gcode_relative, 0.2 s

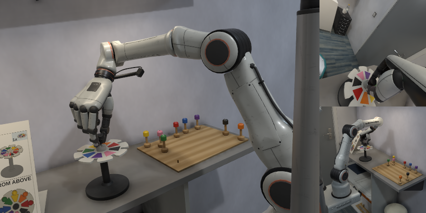R 514 307 174, 5 9 -99, -59 80 5, 4, tips 23 48 175, 23 83 177, 10 64 89, -14 61 80, -31 59 72. Base. Camera -257 548 469, 82 -51 -26, -55 -83 -10

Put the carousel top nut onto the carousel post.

G91 G1 X0.8 Y0.2 Z-2.0 A0.0 B0.0 C0.0 S0.0
